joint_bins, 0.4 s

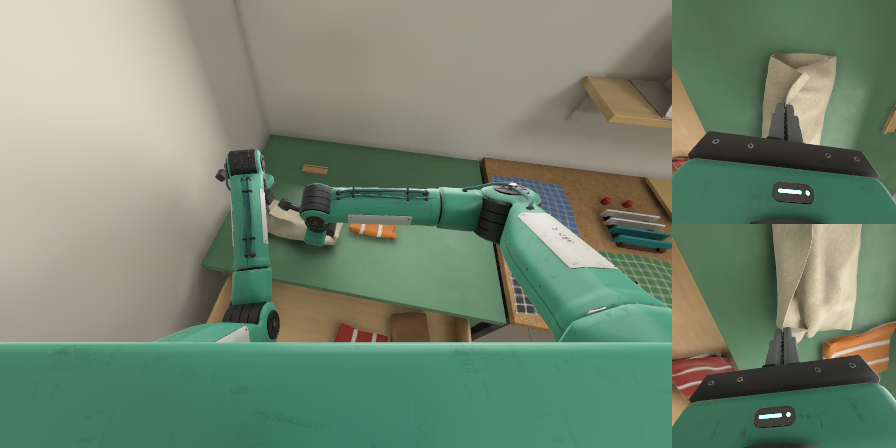R joints 64 13 -92 95 53 -81 7, 522 49 861, 18 4 -98, 96 -21 17, 2. L joints 25 -11 7 91 -14 -109 58, 621 222 866, 9 2 -100, 91 -41 8, 2. Torso joints 725. Base. Head 0 55. Camera 128 0 1505, 57 0 -82, 0 -100 0

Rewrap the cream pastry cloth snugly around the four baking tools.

126 128 122 133 115 128 137 10 107 134 125 159 141 132 150 10 128 128 128 128 128 128
